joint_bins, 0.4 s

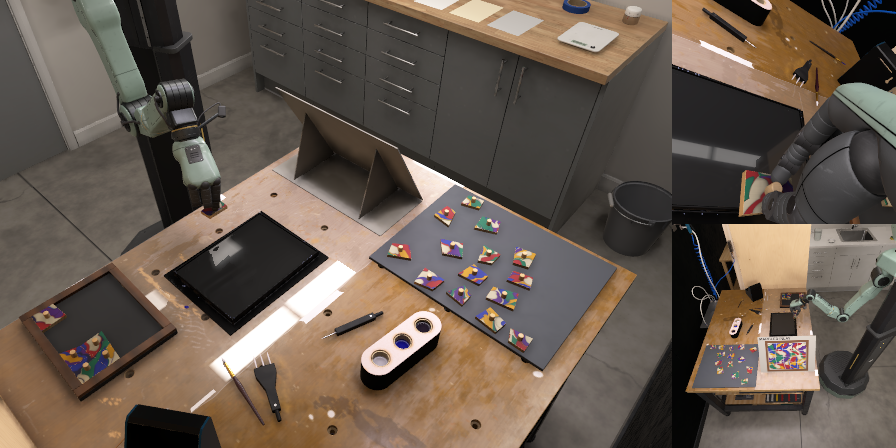R joints -57 18 112 -10 -95 12, 402 469 148, -1 -1 -100, 76 65 -1, 2, tips 19 38 148, 22 66 150, 8 52 87, -13 48 77. Torso joints 705. Base. Camera 1253 1054 1027, -69 -22 -69, -30 95 0

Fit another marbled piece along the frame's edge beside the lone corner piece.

172 144 94 151 149 100 1 128 128 128 128 128 128 128 128 128 128 128 128 128 128 128 128
